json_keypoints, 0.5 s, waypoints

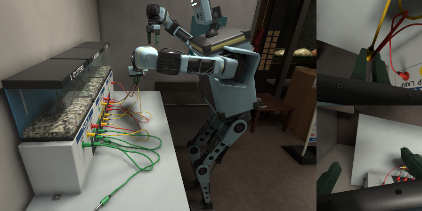R 402 -257 377, -1 0 -100, -41 91 1, 110. L 519 -46 163, 14 -47 -87, 96 29 0, 11. Base. Camera 476 1118 545, -8 -90 -42, -100 8 3
{"right": {"points": [403.5, -257.8, 496.9, 428.5, -316.5, 376.2, 375.1, -198.0, 377.5]}, "left": {"points": [502.1, 10.9, 267.4, 533.4, -41.7, 163.0, 503.7, -50.6, 163.2]}, "base": [0.0, 0.0, 0.000]}

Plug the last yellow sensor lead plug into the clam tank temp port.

{"right": {"points": [403.5, -258.0, 496.7, 428.4, -316.7, 376.0, 375.1, -198.2, 377.3]}, "left": {"points": [524.2, -15.3, 268.8, 576.6, -44.4, 164.4, 564.0, -60.3, 164.4]}}
